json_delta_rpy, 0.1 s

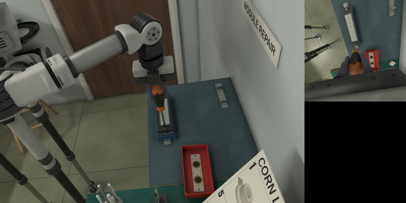R 547 -324 211, 0 1 -100, 91 -42 0, 31. Camera 358 -880 759, 20 69 -70, 89 -43 -16

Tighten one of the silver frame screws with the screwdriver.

{"arm": {"position": {"x": -0.7, "y": 0.2, "z": 0.0}, "rotation": {"roll": -0.1, "pitch": 0.0, "yaw": -12.3}, "grip": 0.20}}
